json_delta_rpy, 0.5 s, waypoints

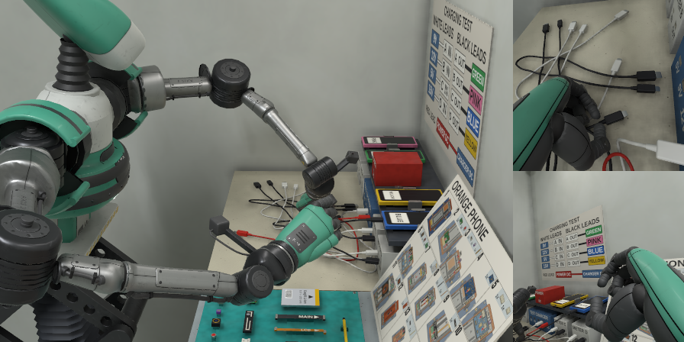R 523 -172 230, 21 92 -33, 70 9 71, 6, tips 17 31 106, 18 62 108, 6 43 74, -10 40 66, -21 39 60. L 563 292 -3, 36 13 -92, 52 -85 9, 0, tips 18 -35 106, 19 -57 106, 7 -43 74, -10 -40 66, -22 -39 59. Base. Camera 504 -1184 714, -8 93 -36, 100 8 -2

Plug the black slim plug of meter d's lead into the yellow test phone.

{"right": {"position": {"x": 0.3, "y": 0.4, "z": 0.0}, "index": {"index_x": 0.0, "index_y": 0.1, "index_z": 0.1}, "middle": {"middle_x": 0.0, "middle_y": 0.1, "middle_z": 0.6}, "ring": {"ring_x": -0.1, "ring_y": -0.6, "ring_z": -0.4}, "little": {"little_x": 0.2, "little_y": 0.0, "little_z": 0.0}}, "left": {"position": {"x": 0.7, "y": 1.5, "z": -2.8}, "rotation": {"roll": -0.1, "pitch": 0.0, "yaw": 0.0}, "thumb": {"thumb_x": 0.0, "thumb_y": -5.7, "thumb_z": -1.8}, "index": {"index_x": 1.1, "index_y": 5.8, "index_z": -0.8}, "middle": {"middle_x": 0.0, "middle_y": 0.0, "middle_z": -1.0}, "ring": {"ring_x": 0.1, "ring_y": -0.1, "ring_z": -0.2}, "little": {"little_x": 0.2, "little_y": 0.0, "little_z": 0.0}}, "base": {"forward": 0.1, "left": 0.0, "turn_left": 0.0}}
